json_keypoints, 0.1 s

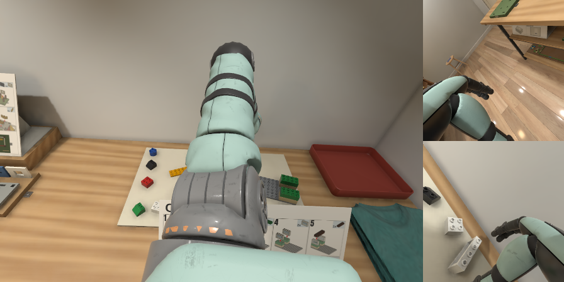R -12 -772 891, -1 1 -100, 31 -95 -1, 76, tips 13 -5 104, 20 84 105, 6 83 105. L 306 152 921, -5 0 -100, -100 0 5, 81, tips 13 10 103, 18 -89 104, 3 -89 105. Base. Head -84 38. Camera 34 -88 1446, 4 -78 -62, -99 -11 6
{"right": {"points": [-11.3, -773.1, 1011.4, -26.9, -726.8, 891.8, 2.7, -817.9, 891.0], "thumb": [12.7, -4.8, 104.4], "index": [19.9, 83.7, 105.4], "middle": [5.7, 83.5, 105.0]}, "left": {"points": [312.5, 152.4, 1041.0, 256.0, 152.3, 923.8, 356.5, 152.3, 918.6], "thumb": [12.7, 10.3, 103.3], "index": [17.8, -89.0, 104.3], "middle": [3.5, -89.5, 105.3]}, "base": [0.0, 0.0, 0.000], "head": [-1.465, 0.664]}

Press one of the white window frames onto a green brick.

{"right": {"points": [2.7, -780.7, 999.6, -13.1, -734.8, 879.7, 19.0, -825.3, 879.4], "thumb": [12.8, -5.0, 104.4], "index": [19.8, 83.9, 105.4], "middle": [5.7, 83.7, 105.0]}, "left": {"points": [312.3, 152.5, 1041.0, 255.9, 152.3, 923.8, 356.4, 152.3, 918.6]}, "base": [0.0, -0.2, 0.000]}
